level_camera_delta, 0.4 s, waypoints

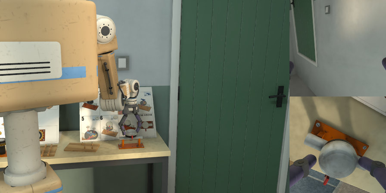R -67 471 1353, 0 100 0, 82 0 57, 62, tips 0 -40 145, 0 39 146. L -785 -64 966, 60 7 80, -80 4 60, 126, tips 0 75 146, 0 -74 147. Base. Camera 553, 0 21 98, 100 -1 0

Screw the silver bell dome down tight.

R500503500500500500496t500505501i500495500 L500500500500500500500 B500500500
